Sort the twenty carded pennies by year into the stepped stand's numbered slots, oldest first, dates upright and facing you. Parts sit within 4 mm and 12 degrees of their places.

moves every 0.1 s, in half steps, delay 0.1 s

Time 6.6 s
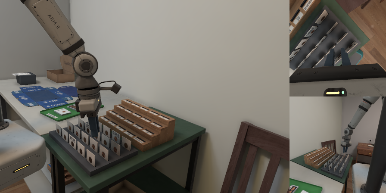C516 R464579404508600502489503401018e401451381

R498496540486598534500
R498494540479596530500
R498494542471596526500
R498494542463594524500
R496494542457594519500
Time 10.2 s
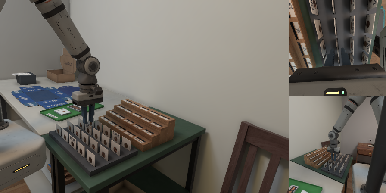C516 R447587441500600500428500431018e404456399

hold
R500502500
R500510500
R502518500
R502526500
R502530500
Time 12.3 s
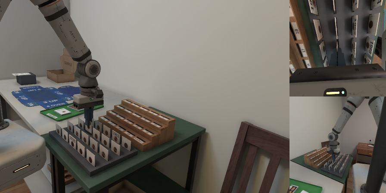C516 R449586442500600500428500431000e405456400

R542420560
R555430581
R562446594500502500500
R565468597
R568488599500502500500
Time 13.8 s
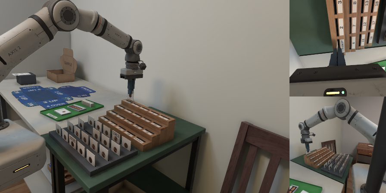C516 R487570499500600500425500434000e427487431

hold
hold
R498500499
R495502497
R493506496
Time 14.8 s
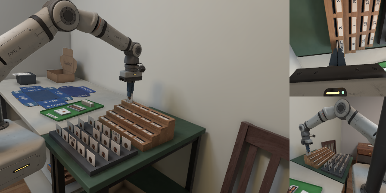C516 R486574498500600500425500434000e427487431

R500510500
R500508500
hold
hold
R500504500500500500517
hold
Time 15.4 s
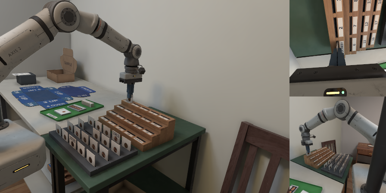C516 R486575498500600500425500433000e427487431

hold
hold
hold
hold
R500494500
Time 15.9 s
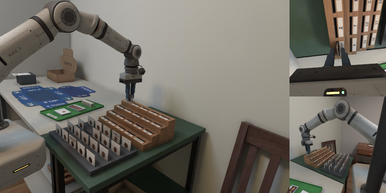C516 R486576498500600500425500434017e427487431

R500486500
R499470496
R495452489
R485444471
R469450444
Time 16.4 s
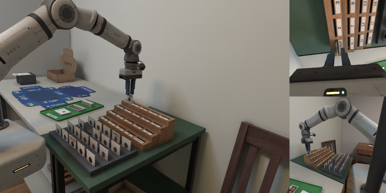C516 R485567495500600500425500433017e425482428

R457468420
R449484403500498500500
R445496394
R444500392
R444500392
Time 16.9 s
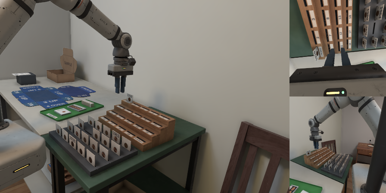C516 R472563472501600501426501433017e413464410

R442500393499498502500
R442504393
R442512393498498500500
R444526392
R444544392
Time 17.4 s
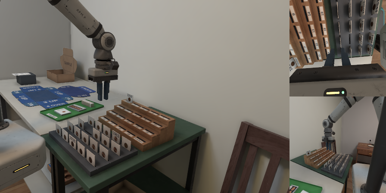C516 R458566444500600500427500432017e400453393

R444562392
R443570395500498500500
R446570400
R453564409
R464550431499498502500
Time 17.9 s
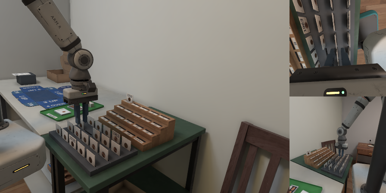C516 R444582418501600501427501431017e396450385

R478530460
R489514482
hold
hold
R500500500
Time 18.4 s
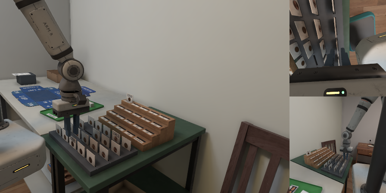C516 R441587413500600500428500431017e396451384

hold
R500506500
R502514500
R504524501500502500500
R504530501
R500528500
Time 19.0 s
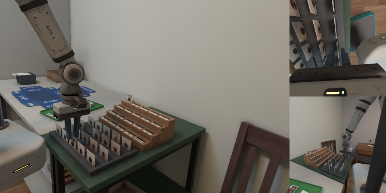C516 R442591413500600500427500431017e401452387

R500520500
R500512500500500500495
hold
hold
R500498500500500500495
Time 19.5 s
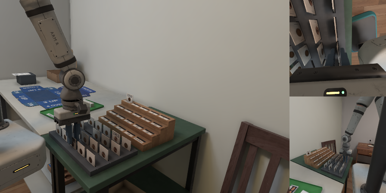C516 R442594413500600500427500431012e404453389

R500498500500500500496
R500500500500500500497
hold
R500500500500500500497
R500494500
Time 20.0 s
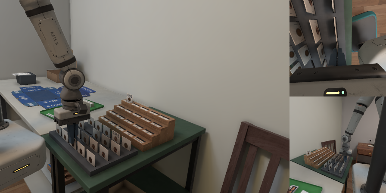C516 R441594413500600500427500431001e404453389

R500486500
R503468503
R506446509
R521426528
R540418554
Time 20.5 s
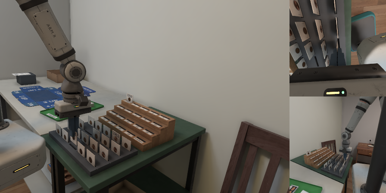C516 R443584415500600500427500431000e396450384

R559426578
R571442596500502500500
R577462602
R580482606
R580494606
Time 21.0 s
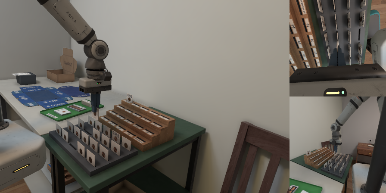C516 R461571438500600500427499432000e403454393

R580500606500502498500
R578500606
R578500606
R580500606502500500500
R580500606502502500500
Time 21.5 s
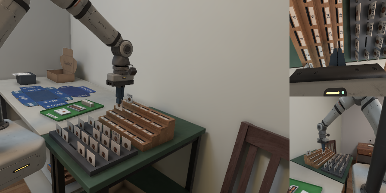C516 R481570465500600499426499433000e419467411

R577500600
R568500590
R552500569
R531500542
R515500519
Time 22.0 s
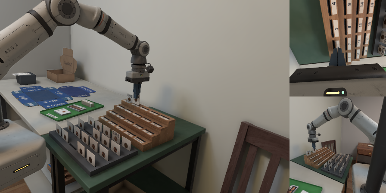C516 R496571485500600499426499433000e431484424

hold
hold
hold
hold
R500504500500502500500
R499508502
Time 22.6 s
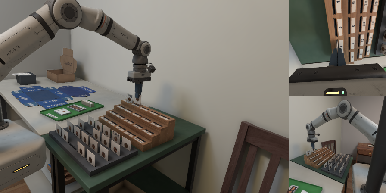C516 R496571486500600500425500434000e431485424

R499514502
R500516500
R500516500
R500512500
R500508500
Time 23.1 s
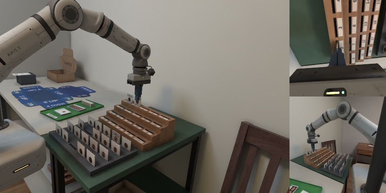C516 R496575486500600500425500434000e432486425

R500506500
hold
hold
R500500500500500500517
hold
hold
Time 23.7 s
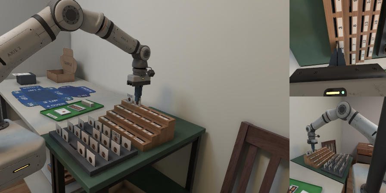C516 R496575486500600500425500434006e432486425

R500500500
hold
R500492500
R500482498
R496460493
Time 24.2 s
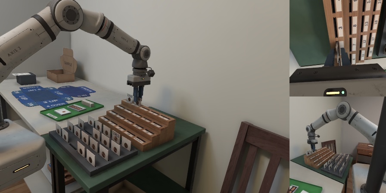C516 R496575486500600500425500434017e432486425

R492444483
R477444458
R465460433
R453478409500498500500
R448492400
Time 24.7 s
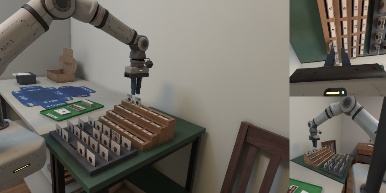C516 R491563476500600500425500434017e424472415

R443498395
R442500393
R444500392
R444502392498498500500
R445508394
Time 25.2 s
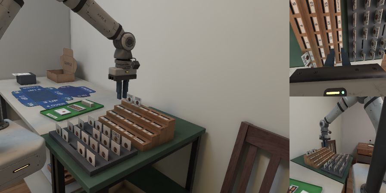C516 R477563449501600500426501433017e410458397

R445516394
R445536394500498502500
R445554394
R445568394
R445570396
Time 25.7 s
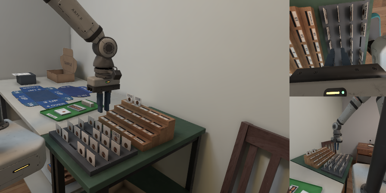C516 R463572422500600501427501432017e401452385

R449566403498498500500
R457558418
R472542445
R485524471
hold
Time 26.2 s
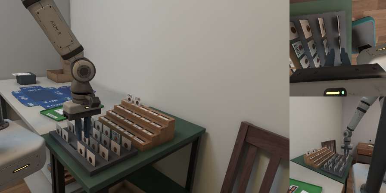C516 R452586402500600500427500431017e402451381

R497502497
hold
hold
R502508501
R504518501
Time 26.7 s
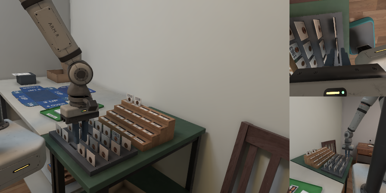C516 R452587401500600500427500431017e402452381

R504528501
R504532499
R502526500
R500516500500498500495
R498508500
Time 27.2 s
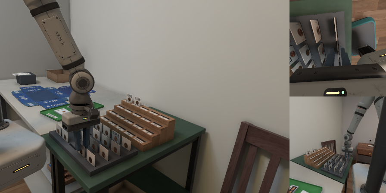C516 R453594401500600500428500431016e409454384

hold
R500500500500502500496
hold
R502498500500500500497
hold
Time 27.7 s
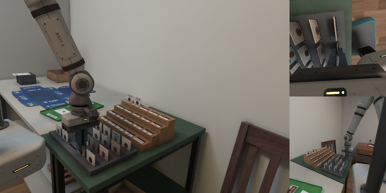C516 R453594401500600500428500431001e409454384

hold
hold
R500492500
R500480502
R503454505502492500500
R510434514502480500500
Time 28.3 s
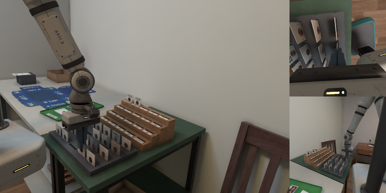C516 R453590402500600500429500430001e405453383

R525422535500454500500
R543420557500426500500
R559432578500406500500
R565448587500396500500
R568472590500390500500
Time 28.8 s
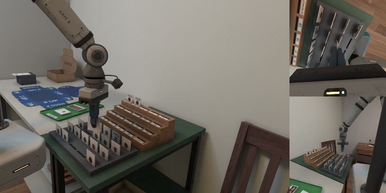C516 R464572417500600500486500401001e401452384

R568490592500390502500
R568500592500390502500
R568500592500390500500
R568500590502390500500
R566500591502390500500
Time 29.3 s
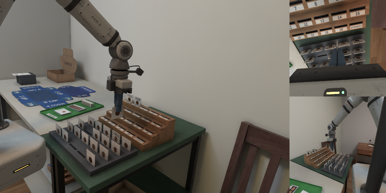C516 R481570440500600499574500433001e416460397

R568500592502390500500
R568500592502390500500
R568500592500390500500
R568500590500392500500
R562500583502398500500
